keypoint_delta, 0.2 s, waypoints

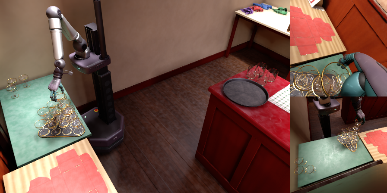R -630 1133 1288, 0 100 0, -34 0 -94, 81, tips 15 -1 125, 24 95 126, 6 95 125, -10 43 56, -22 42 51. Base. Camera 1483, 0 66 75, 100 0 0

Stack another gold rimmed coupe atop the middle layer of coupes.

R499512499496499488507500515t500513501i500494501m501495500r500500500l500500500 B500500500
